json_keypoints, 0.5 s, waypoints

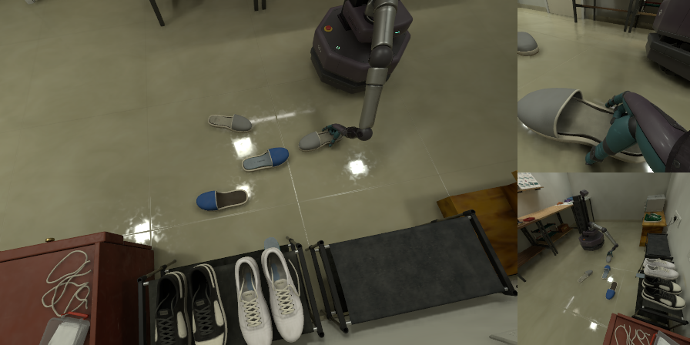R 485 -350 17, 0 -50 -87, -100 -2 1, 66, tips 15 -9 124, 15 102 125, 7 44 74, -10 40 66, -21 39 59. Base. Camera 1086 -887 1308, -36 6 -93, 26 96 -3
{"arm": {"points": [484.6, -289.8, 121.4, 528.2, -348.9, 17.2, 441.8, -350.3, 17.7], "thumb": [14.7, -8.9, 124.0], "index": [14.7, 101.6, 124.7], "middle": [6.6, 43.6, 74.1], "ring": [-10.0, 40.1, 66.2], "little": [-21.4, 39.3, 59.4]}, "base": [0.0, 0.0, 0.000]}

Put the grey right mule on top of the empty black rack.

{"arm": {"points": [482.7, -289.5, 119.0, 513.8, -348.7, 15.2, 455.6, -350.4, 15.1], "thumb": [14.9, 7.4, 124.7], "index": [14.7, 84.1, 125.7], "middle": [6.6, 43.6, 74.0], "ring": [-9.7, 40.4, 65.6], "little": [-21.5, 38.6, 59.5]}, "base": [0.0, -0.1, 0.000]}
